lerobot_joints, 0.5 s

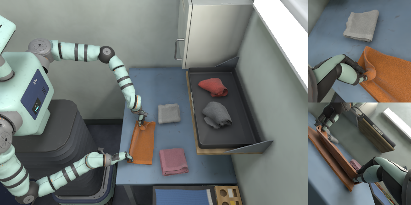R joints 1 21 -35 98 -39 -33 76, 453 -125 30, 58 10 -81, 79 15 59, 0, tips 13 34 106, 18 43 106, 3 40 106. L joints 77 30 -102 73 98 -70 152, 496 93 40, -15 -46 -88, -37 -80 48, 1, tips 15 -30 105, 19 -45 106, 3 -44 104. Torso joints 336. Base. Camera 606 -588 1072, -2 63 -77, 100 1 -2
{"right_j1.pos": 1.5, "right_j2.pos": 20.7, "right_j3.pos": -35.4, "right_j4.pos": 98.2, "right_j5.pos": -38.7, "right_j6.pos": -32.8, "right_j7.pos": 76.4, "right_grip.pos": 0, "right_thumb_x.pos": 13.4, "right_thumb_y.pos": 34.4, "right_thumb_z.pos": 105.9, "right_index_x.pos": 18.2, "right_index_y.pos": 42.7, "right_index_z.pos": 105.7, "right_middle_x.pos": 2.6, "right_middle_y.pos": 40.3, "right_middle_z.pos": 106.2, "left_j1.pos": 77.3, "left_j2.pos": 29.9, "left_j3.pos": -101.6, "left_j4.pos": 73.3, "left_j5.pos": 98.1, "left_j6.pos": -70.4, "left_j7.pos": 152.2, "left_grip.pos": 1, "left_thumb_x.pos": 15.2, "left_thumb_y.pos": -30.5, "left_thumb_z.pos": 104.9, "left_index_x.pos": 19.1, "left_index_y.pos": -44.5, "left_index_z.pos": 105.9, "left_middle_x.pos": 3.2, "left_middle_y.pos": -43.8, "left_middle_z.pos": 104.4, "t1.pos": 336.1, "forward.pos": 0.0, "left.pos": 0.0, "turn_left.pos": 0.0}

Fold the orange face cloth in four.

{"right_j1.pos": 1.4, "right_j2.pos": 20.7, "right_j3.pos": -35.3, "right_j4.pos": 98.2, "right_j5.pos": -38.8, "right_j6.pos": -32.7, "right_j7.pos": 76.5, "right_grip.pos": 0, "right_thumb_x.pos": 16.7, "right_thumb_y.pos": 67.6, "right_thumb_z.pos": 90.2, "right_index_x.pos": 15.1, "right_index_y.pos": 21.2, "right_index_z.pos": 94.8, "right_middle_x.pos": 4.0, "right_middle_y.pos": 29.7, "right_middle_z.pos": 99.8, "left_j1.pos": 78.6, "left_j2.pos": 29.8, "left_j3.pos": -103.8, "left_j4.pos": 73.8, "left_j5.pos": 97.4, "left_j6.pos": -73.4, "left_j7.pos": 155.5, "left_grip.pos": 50, "left_thumb_x.pos": 12.1, "left_thumb_y.pos": -12.7, "left_thumb_z.pos": 104.6, "left_index_x.pos": 17.9, "left_index_y.pos": -66.3, "left_index_z.pos": 105.2, "left_middle_x.pos": 3.2, "left_middle_y.pos": -65.8, "left_middle_z.pos": 105.4, "t1.pos": 336.1, "forward.pos": 0.1, "left.pos": 0.0, "turn_left.pos": 0.0}
